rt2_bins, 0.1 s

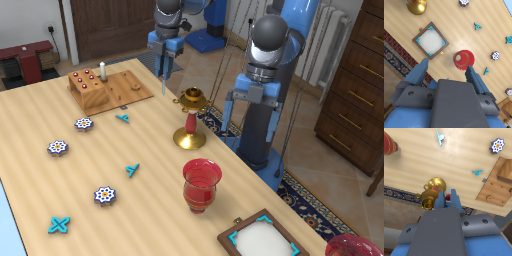R 495 94 264, 10 5 -99, 47 -88 0, 16. L 485 464 314, 26 22 -94, 64 -77 0, 94. Base. Camera 972 897 843, -46 -61 -64, -83 55 7

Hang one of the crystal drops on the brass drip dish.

0 121 144 131 129 129 133 219 128 128 128 128 128 128 0 128 128 128
